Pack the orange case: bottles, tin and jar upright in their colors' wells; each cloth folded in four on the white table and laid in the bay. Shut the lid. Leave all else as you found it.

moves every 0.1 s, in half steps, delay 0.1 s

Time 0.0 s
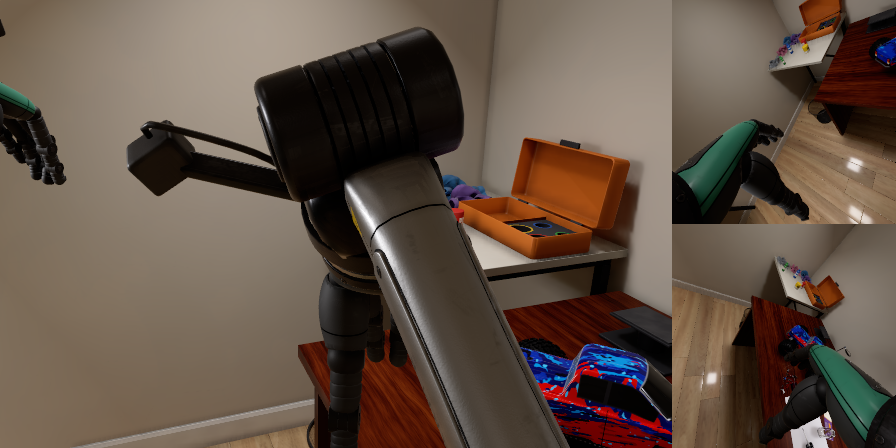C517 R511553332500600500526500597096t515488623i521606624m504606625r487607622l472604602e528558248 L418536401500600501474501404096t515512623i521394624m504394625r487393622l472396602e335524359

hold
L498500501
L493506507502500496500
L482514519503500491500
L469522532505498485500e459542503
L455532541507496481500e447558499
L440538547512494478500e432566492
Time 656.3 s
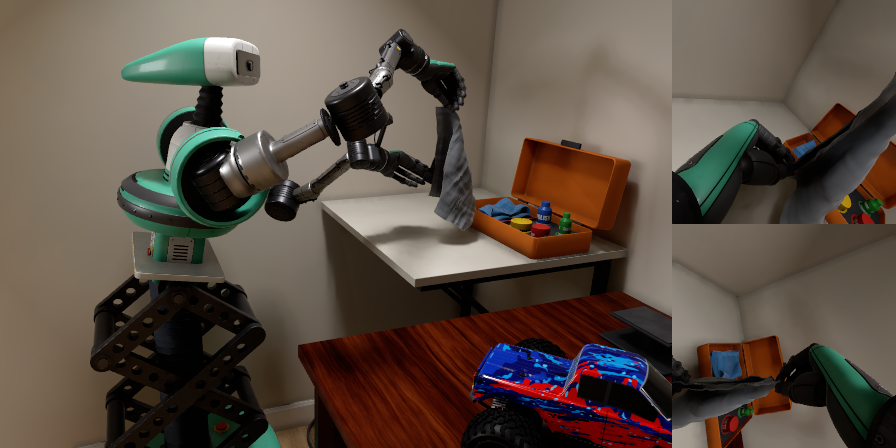C517 R573535611557582491546477586000t516547624i521560625m504547626r488547622l473549609e513526515 L562577614591541497497500400000t514462626i522448626m504449626r487453622l472451609e466605638

Lt502484495i499509497
Lm500504498
hold
hold
Li498508497
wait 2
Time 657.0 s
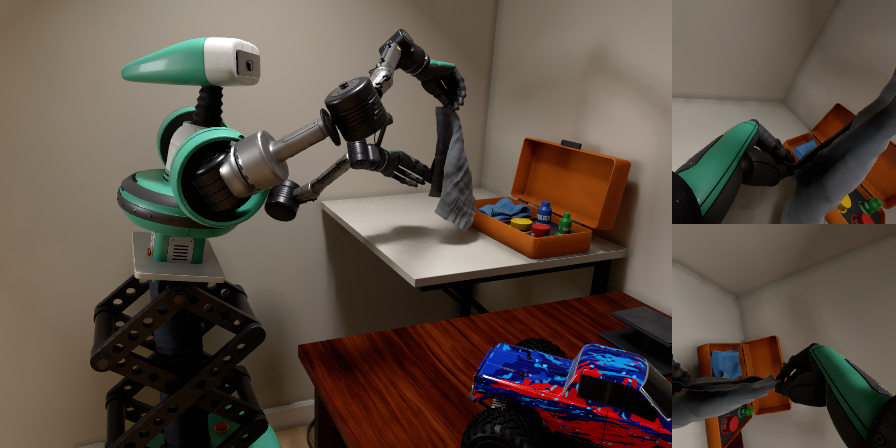C517 R573535611557582491546477586000t516547624i521560625m504547626r488547622l473549609e513526515 L562577614591541497497500400000t514461626i522449626m504448626r487453622l473451609e466605638

hold
hold
hold
hold
hold
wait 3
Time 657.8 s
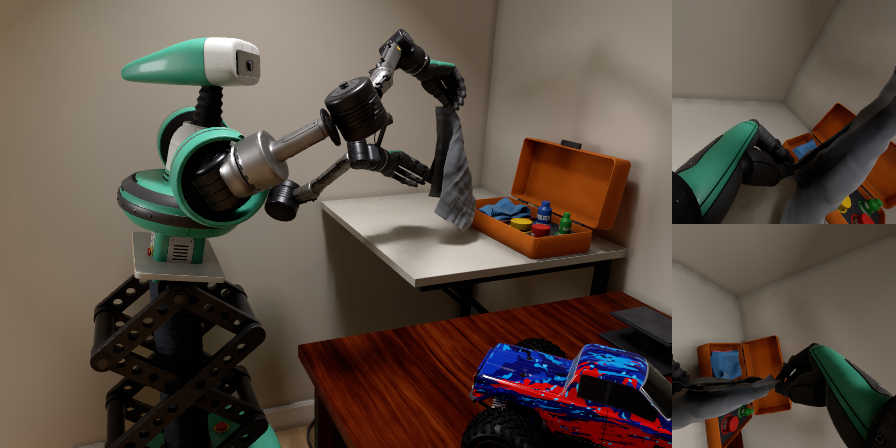C517 R573535611557582491546477586000t516547624i521560625m504547626r488547622l473549609e513526515 L562577614591541497497500400000t514461626i521449626m504448626r487453622l473451609e466605638

hold
hold
hold
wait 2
R499498498 L499498503501502502500
R501498497500498500500 L498494504504504502500
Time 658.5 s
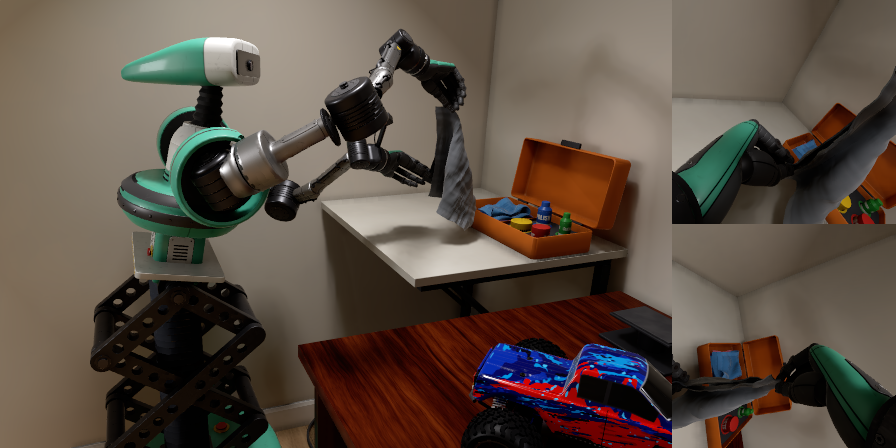C517 R573535611557582491546477586000t516547624i521560625m504547626r488547622l473549609e513526515 L562577614591541497497500400000t514461626i521449626m504448626r487453622l473451609e465605638

R501498494 L497490507508504502500
R502498492500496500500 L495488508512506504500
R501498487503496501500 L495486510516508506500
R500498486503496501500 L494482513518510505500
R500498486502496499500 L493482514518512505500
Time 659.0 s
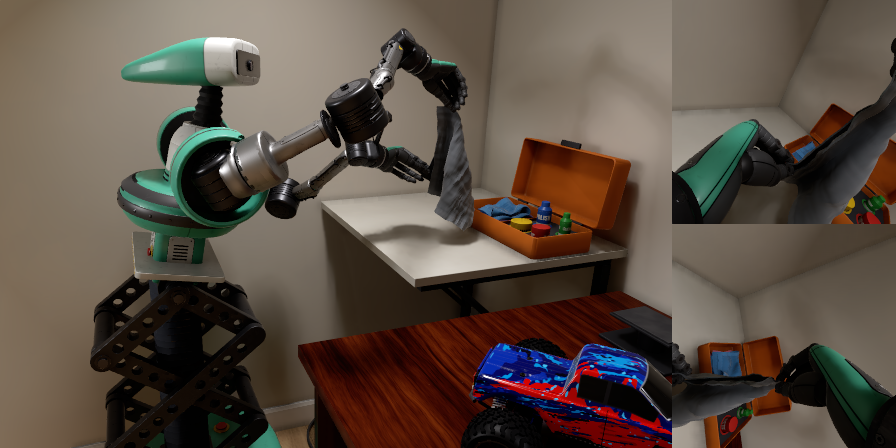C517 R573535609557582493544477587000t516547624i521560625m504547626r488547622l473549609e513527513 L562575616589544497492509401000t514461626i521449626m504448626r487453622l473451609e465604641

R501498487500494500500 L492480513519512507500
R501498487501494502500 L492480513520510506500
R500498486501494502500 L493482512520510506500e496484531
R500498486502496499500 L492482510519512507500
R498498487502496499500 L493480512519512507500
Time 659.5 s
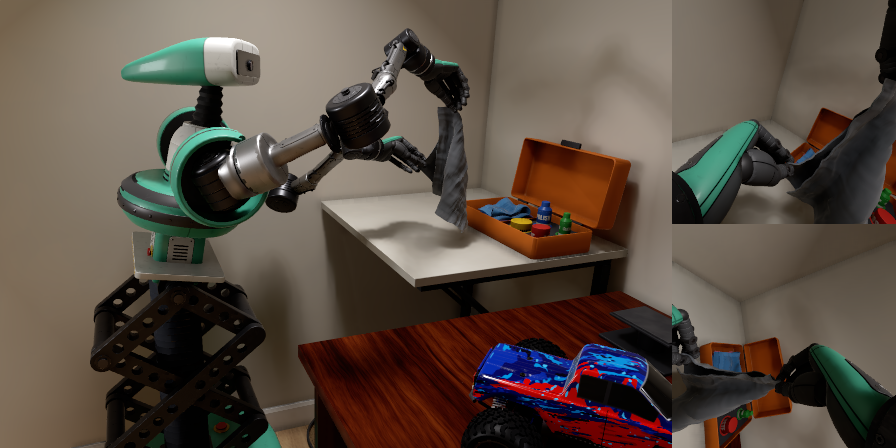C517 R573535605557582497539476589000t516547624i521560625m504547626r488547622l473549609e514529507 L559570620586551496480528406000t514461626i521449626m504448626r487453622l473451609e464600651

R497500488501494502500 L493480512520510506500
R497500488501494502500 L492480510520510506500
R497500488503496501500 L491482508519512507500
R497498488502496499500 L491482508518512505500
R496498491500496500500 L493484507517510503500
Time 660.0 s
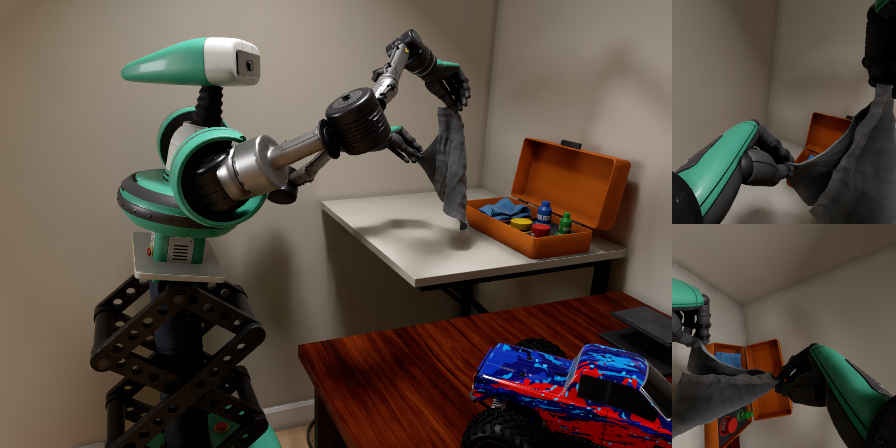C517 R573535602557582501535474590000t516547624i521560625m504547626r488547622l473549609e514531504 L558566622583556498470541414000t514461626i521449626m504448626r487453622l473451609e463597656

R496500493 L493486507512506504500
R497500495501498502500 L496490505509504503500
hold
R499500498500498500500 L498498501503502501500
hold
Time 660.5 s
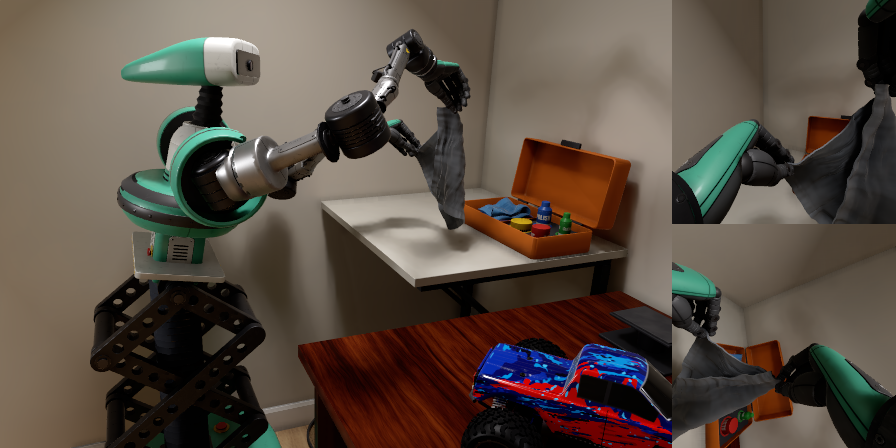C517 R572535600557582503533474591000t516547624i521560625m504547626r488547622l473549609e514532501 L556563624581558499464549421000t514461626i521449626m504448626r487453622l473451609e462595659

hold
hold
hold
hold
hold
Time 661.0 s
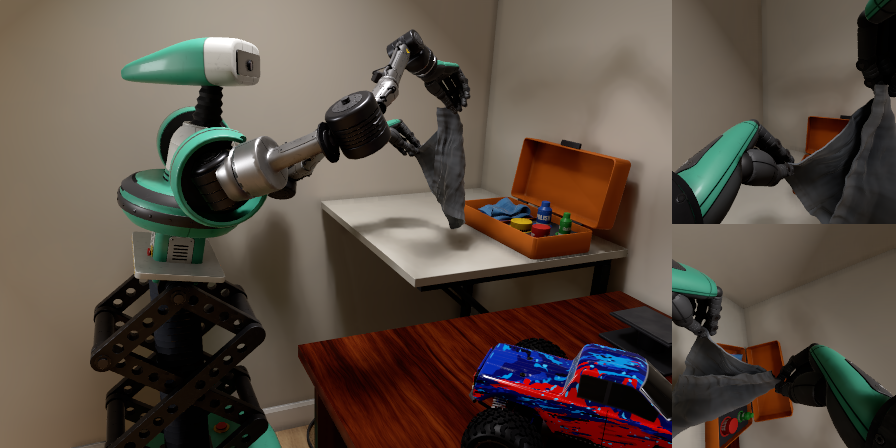C517 R572535600557582503533474591000t516547624i521560625m504547626r488547622l473549609e514532501 L556563624581559499463550421000t514461626i521449626m504448626r487453622l473451609e461595660

hold
hold
hold
hold
hold
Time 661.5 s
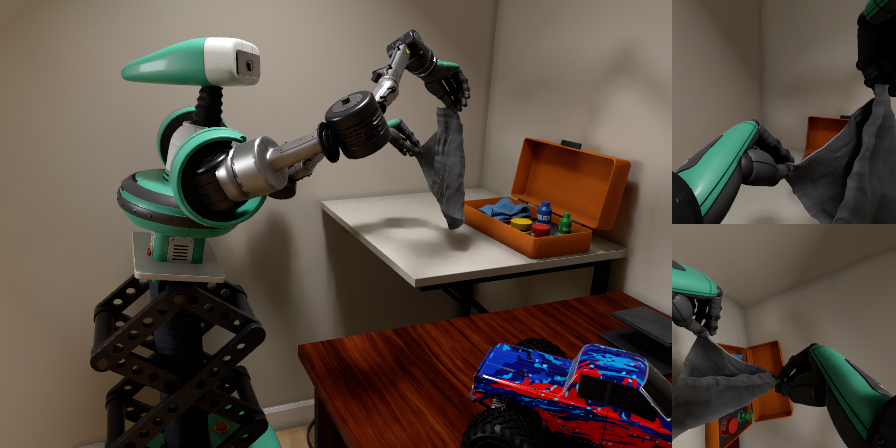C517 R572535600557582503533474591000t516547624i521560625m504547626r488547622l473549609e514532501 L556563624581559499463550421000t514461626i521449626m504448626r487453622l473451609e461595660

hold
hold
hold
hold
hold
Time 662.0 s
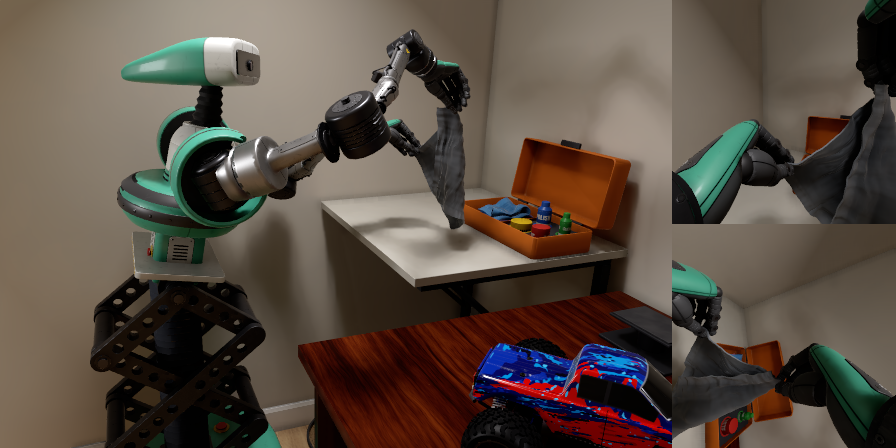C517 R572535600557582503533474591000t516547624i521560625m504547626r488547622l473549609e514532501 L556563624581558499463550421000t514461626i521449626m504448626r487453622l473451609e461595660

hold
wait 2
L499500498e501510490
L501500497e501532468
Le499550448
L499502498e497554437
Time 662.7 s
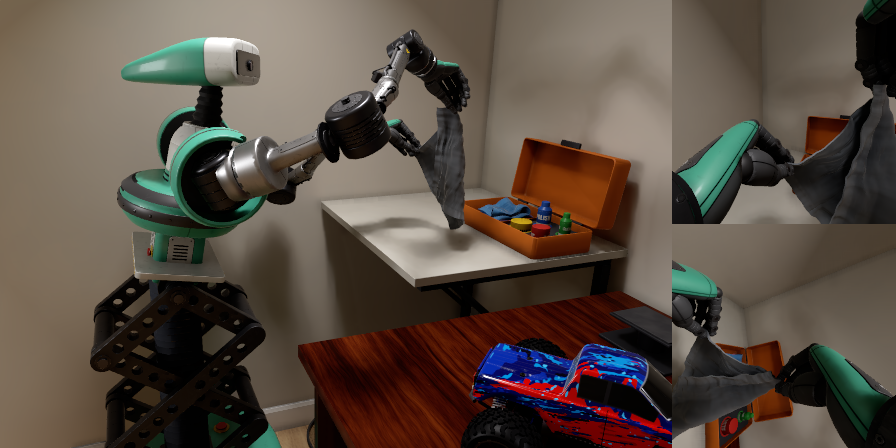C517 R572535600557582503533474591000t516547624i521560625m504547626r488547622l473549609e514532501 L556563624581559499463549421000t514461626i521449626m504448626r487453622l473451609e461601653

L499502498500500500500e495550434
L500502500e497536447
Le497516473
hold
L498498501
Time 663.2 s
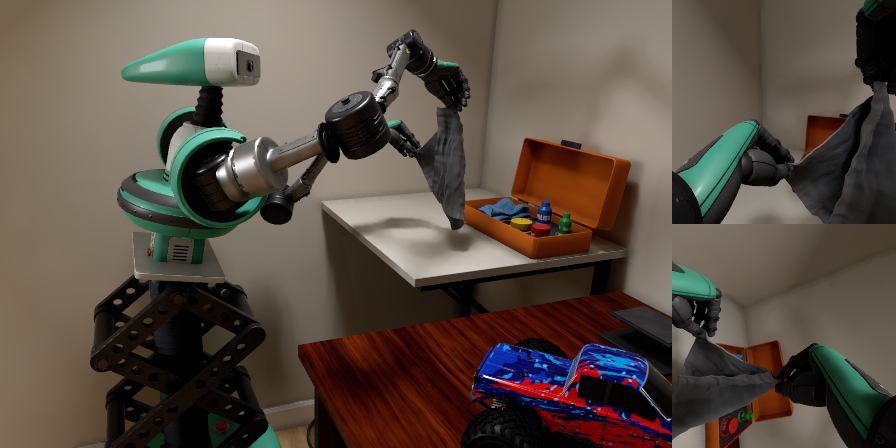C517 R572535600557582503533474591000t516547624i521560625m504547626r488547622l473549609e514532501 L556563624581558499463550421000t514461626i521449626m504448626r487453622l473451609e461609643

hold
hold
hold
hold
hold
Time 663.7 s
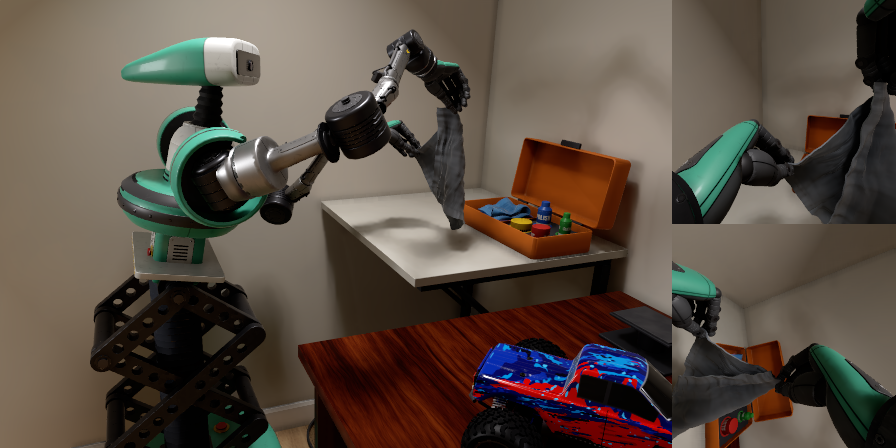C517 R572535600557582503533474591000t516547624i521560625m504547626r488547622l473549609e514532501 L556563624581558499463550421000t514461626i521449626m504448626r487453622l473451609e460609643

hold
R499500498 L498496501503502501500
R498500497 L498494501506502501500e503488519
R497500495502498499500 L497490502507504503500e503482529
R496500493 L495488503509506503500e502480532
R496502491500496500500 L492484505515508505500e499476539
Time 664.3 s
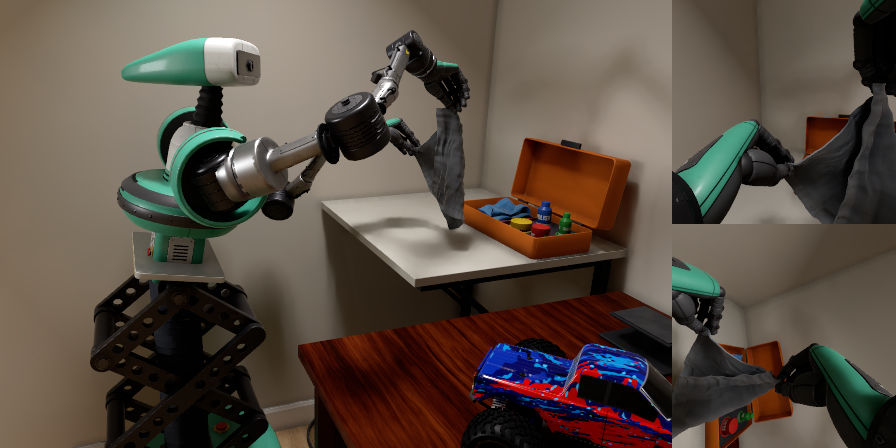C517 R572535600557582504532473591000t516547624i521560625m504547626r488547622l473549609e514532500 L556562624580560500461552424000t514461626i521449626m504448626r487453622l473451609e461607647

R495504489500496500500 L492484505518510505500e497478535
R492502488503496501500 L492482505518510505500e497482528
R492502488503496501500 L491484504518510505500
R495504489500496500500 L491484504518510505500
R495504489500496500500 L491484504518510505500
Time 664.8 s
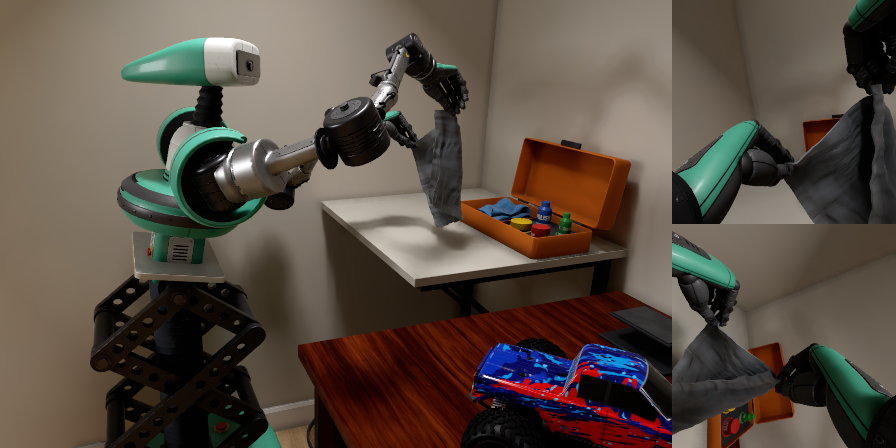C517 R570536597557582507528472592000t516547624i521560625m504547626r488547622l473549609e513534496 L553558626577563503451562439000t514461626i521449626m504448626r487453622l473451609e460601656

R493506490503496501500 L491486501518510505500
R492506491503496501500 L493486500519510507500
R492508488500496500500 L493486500519510507500
R491508487500494500500 L492488498518510505500
R490508488501494502500 L490488499518510505500
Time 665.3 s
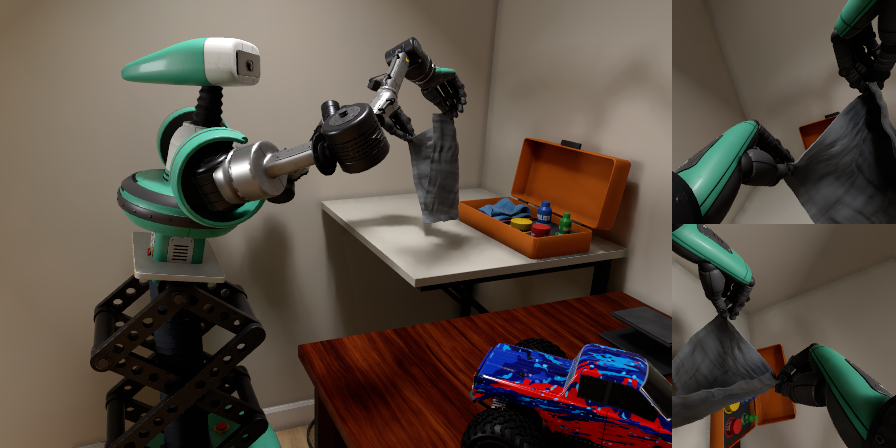C517 R568538594557582510524471593000t516547624i521560625m504547626r488547622l473549609e512537491 L551555626574567508443569455000t514461626i521449626m504448626r487453622l473451609e460597660

R490508488501496502500 L492490498516510506500
R490510488502496499500 L492490498516510506500
R491512487502496499500 L492490498518510505500
R490514488501496502500 L491490497518512505500
R489514490501494502500e492504481 L491492497518510505500e494482520
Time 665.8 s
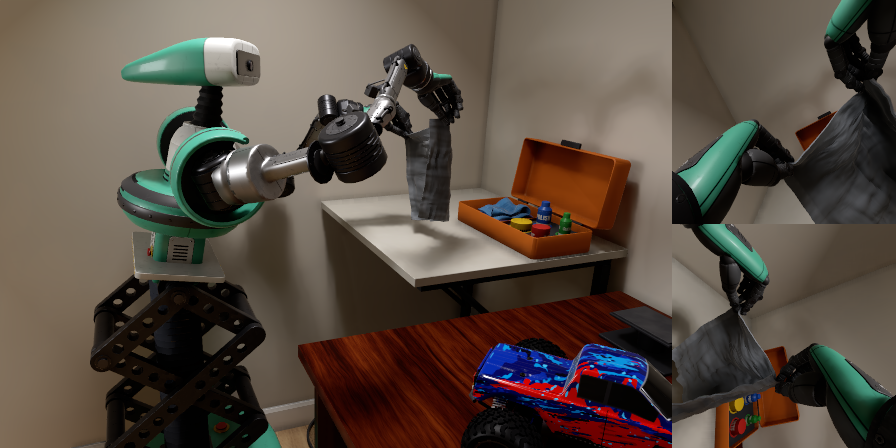C517 R566541591556582514521470593000t516547624i521560625m504547626r488547622l473549609e511539487 L549553626572569512437571470000t514461626i521449626m504448626r487453622l473451609e459594663

R492510491 L492494498515508505500
R493508493500498500500 L493494497512508504500
R495506496500498500500 L494496499508506505500
R498504497 L497498499504502502500
L499498498503500501500
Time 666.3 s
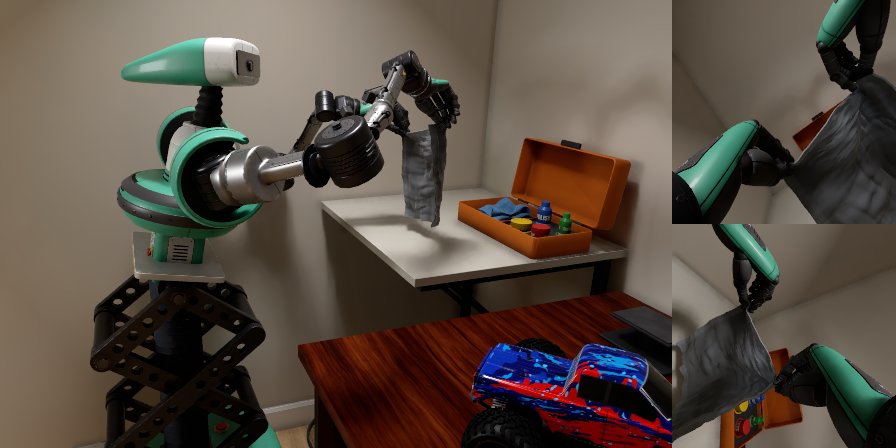C517 R564543589555582516518470594000t516547624i521560625m504547626r488547622l473549609e510540483 L547552625570570515432571483000t514461626i521449626m504448626r487453622l473451609e458591667

hold
hold
hold
hold
L500500500
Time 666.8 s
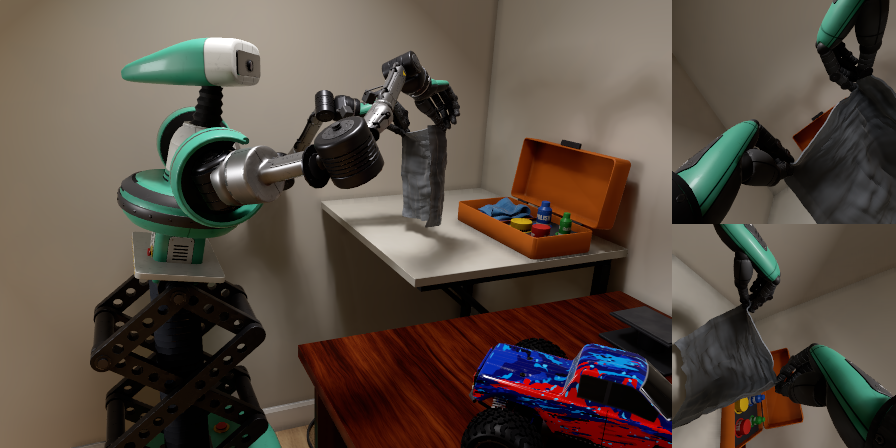C517 R564544589555582516518470594000t516547624i521560625m504547626r488547622l473549609e510541483 L547552625570570516432572483000t514461626i521449626m504448626r487453622l473451609e458591667

hold
hold
hold
hold
hold
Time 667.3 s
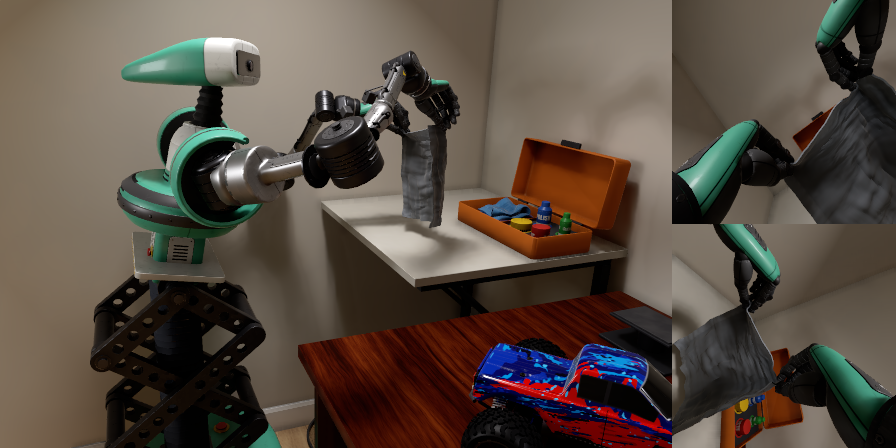C517 R564544589555582516518470594000t516547624i521560625m504547626r488547622l473549609e510541483 L547552625570570516432572483000t514461626i521449626m504448626r487453622l473451609e458591667

hold
hold
hold
hold
hold
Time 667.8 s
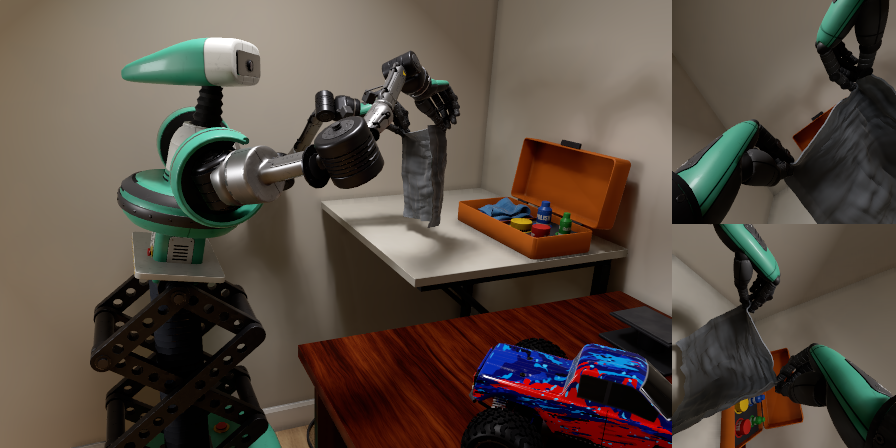C517 R564544589555582516518470594000t516547624i521560625m504547626r488547622l473549609e510541483 L547552625570570516432572483000t514461626i521449626m504448626r487453622l473451609e458591667

hold
hold
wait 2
Le504522481
Le510546453
L500502500e512558435
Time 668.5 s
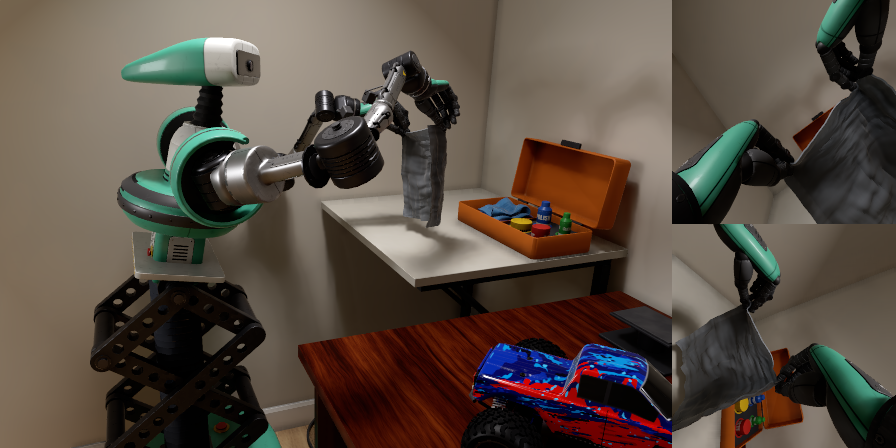C517 R564544589555582516518470594000t516547624i521560625m504547626r488547622l473549609e510540483 L547552625570570516432572483000t514461626i521449626m504448626r487453622l473451609e459592665

L499502498500500500500e512556427
L499502498e511550421
Le508544418
L499502498500500500500e505538413
Le504530411
